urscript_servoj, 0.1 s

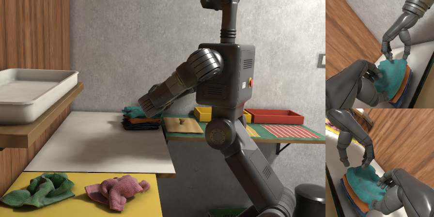R joints 100 68 -125 95 -10 38 80, 457 -255 929, 16 39 -91, 32 85 42, 37, tips 15 21 125, 21 73 125, 4 73 125, -13 73 122, -27 75 109. L joints 54 -11 -88 100 -11 -110 84, 380 -170 931, 42 -1 -91, -91 2 -42, 36, tips 15 -21 124, 21 -72 125, 4 -73 125, -13 -73 122, -28 -74 109. Torso joints 314. Base. Camera -424 1400 1283, 44 -87 -20, -89 -46 5
servoj([1.7466, 1.1892, -2.1875, 1.6607, -0.1793, 0.6580, 1.3952]) # right
rq_move(157) # right
set_thumb([0.015, 0.021, 0.125]) # right
set_index([0.021, 0.073, 0.125]) # right
set_middle([0.004, 0.073, 0.125]) # right
set_ring([-0.013, 0.073, 0.122]) # right
set_little([-0.027, 0.075, 0.109]) # right
servoj([0.9426, -0.1934, -1.5415, 1.7516, -0.1843, -1.9138, 1.4698]) # left
rq_move(158) # left
set_thumb([0.015, -0.021, 0.124]) # left
set_index([0.021, -0.072, 0.125]) # left
set_middle([0.004, -0.073, 0.125]) # left
set_ring([-0.013, -0.073, 0.122]) # left
set_little([-0.028, -0.074, 0.109]) # left
set_torso([0.314])
set_base([0.000, 0.000, 0.0000])

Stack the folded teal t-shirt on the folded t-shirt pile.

servoj([1.7802, 1.2127, -2.1484, 1.6853, -0.2630, 0.6763, 1.5068]) # right
rq_move(158) # right
set_middle([0.005, 0.073, 0.125]) # right
set_ring([-0.013, 0.073, 0.121]) # right
servoj([0.9819, -0.2029, -1.5078, 1.7829, -0.1507, -1.9536, 1.4428]) # left
rq_move(159) # left
set_little([-0.028, -0.075, 0.110]) # left
